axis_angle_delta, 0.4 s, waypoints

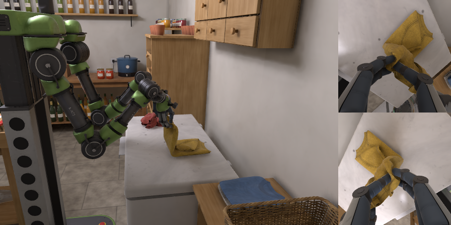R 557 -74 1034, 25 7 -97, -65 -72 -22, 0, tips 0 -13 145, 12 3 147, -12 6 147. L 549 46 1035, 25 -4 -97, 69 -69 21, 0, tips 0 5 143, 12 -8 147, -12 -11 142. Base. Camera 389 -1193 1484, 14 94 -32, 99 -15 1

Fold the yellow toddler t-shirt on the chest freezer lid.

right position: 6.3 0.4 -0.7; rotation: -0.05 1.00 0.00 2.9; gripper: 0.0; thumb: 0.0 2.9 -1.7; index: 0.0 -2.4 -1.4; middle: 0.0 -2.3 -1.2
left position: 6.3 0.6 -0.8; rotation: -0.19 0.98 0.00 2.9; thumb: 0.0 -2.3 -1.5; index: 0.0 2.4 -1.3; middle: 0.0 0.4 -0.2
base: 0.0 0.1 0.0
